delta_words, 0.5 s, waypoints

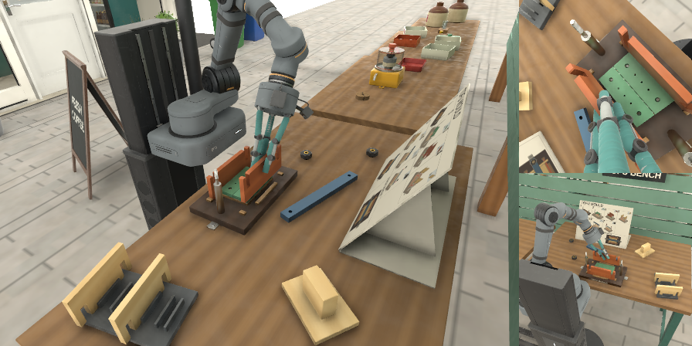R -16 442 682, -28 85 -45, -85 0 52, 19. Base. Camera 546, -2 56 83, 100 4 0

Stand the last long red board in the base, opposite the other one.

R down 7 tipright 1 close 10
